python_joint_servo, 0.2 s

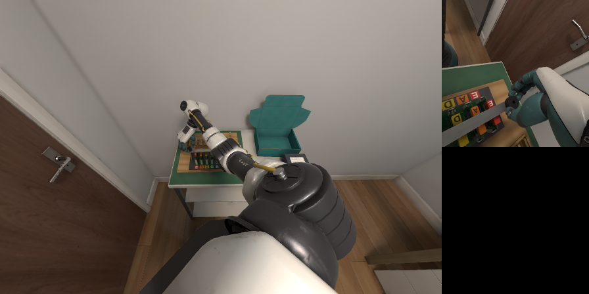R joints 43 22 55 54 -101 -88, 528 -329 130, -1 0 -100, 12 99 0, 18, tips 15 30 124, 24 63 125, 6 64 125, -10 43 56, -22 42 51. Torso joints 456. Base. Head -47 49. Camera 45 -62 753, 44 -48 -76, -74 -68 0
arm.servo_j([0.744, 0.389, 0.964, 0.942, -1.767, -1.544])
arm.gripper.move(0.018)
arm.move_thumb(0.015, 0.030, 0.124)
arm.move_index(0.024, 0.063, 0.125)
arm.move_middle(0.006, 0.064, 0.125)
arm.move_ring(-0.010, 0.043, 0.056)
arm.move_little(-0.022, 0.042, 0.051)
torso.move(0.456)
base.move(0.000, 0.000, 0.000)
head.move(-0.827, 0.862)

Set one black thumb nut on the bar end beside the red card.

arm.servo_j([0.744, 0.387, 0.948, 0.938, -1.755, -1.557])
arm.gripper.move(0.003)
arm.move_thumb(0.016, 0.045, 0.120)
arm.move_index(0.023, 0.055, 0.123)
arm.move_middle(0.006, 0.058, 0.122)
arm.move_ring(-0.010, 0.043, 0.055)
arm.move_little(-0.021, 0.042, 0.051)
